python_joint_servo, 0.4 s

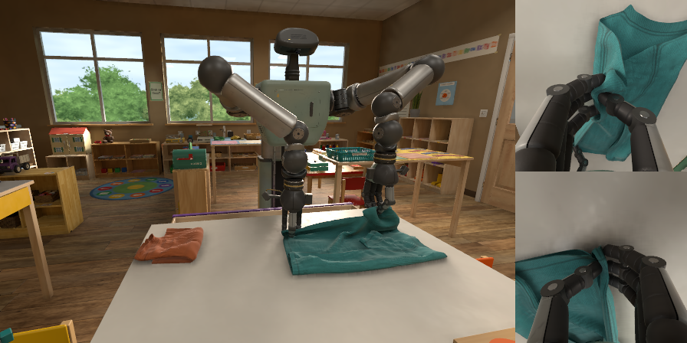R joints 105 21 -129 108 -55 3 11, 469 -120 796, 0 -1 -100, -95 30 0, 2, tips 0 -8 141, 23 12 145, 0 12 145, -23 12 144. L joints 110 26 -123 104 -63 12 -10, 517 143 876, 0 0 -100, 100 9 0, 0, tips 0 4 143, 23 -2 144, 0 -13 148, -23 -3 144. Torso joints 692. Base. Camera 1166 -356 1167, -96 18 -23, 18 98 0
right.servo_j([1.825, 0.366, -2.254, 1.892, -0.953, 0.050, 0.190])
right.gripper.move(0.002)
right.move_thumb(0.000, -0.008, 0.141)
right.move_index(0.023, 0.012, 0.145)
right.move_middle(0.000, 0.012, 0.145)
right.move_ring(-0.023, 0.012, 0.144)
left.servo_j([1.925, 0.457, -2.139, 1.813, -1.108, 0.214, -0.167])
left.gripper.move(0.000)
left.move_thumb(0.000, 0.004, 0.143)
left.move_index(0.023, -0.002, 0.144)
left.move_middle(0.000, -0.013, 0.148)
left.move_ring(-0.023, -0.003, 0.144)
torso.move(0.692)
base.move(0.000, 0.000, 0.000)

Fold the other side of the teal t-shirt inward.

right.servo_j([1.820, 0.366, -2.258, 1.868, -0.952, 0.058, 0.170])
right.gripper.move(0.000)
right.move_thumb(0.000, -0.004, 0.140)
right.move_index(0.023, 0.009, 0.144)
right.move_middle(0.000, 0.009, 0.144)
right.move_ring(-0.023, 0.009, 0.144)
left.servo_j([1.925, 0.457, -2.139, 1.812, -1.108, 0.215, -0.168])
left.move_thumb(0.000, -0.003, 0.139)
left.move_middle(0.000, -0.002, 0.144)
left.move_ring(-0.023, -0.002, 0.144)
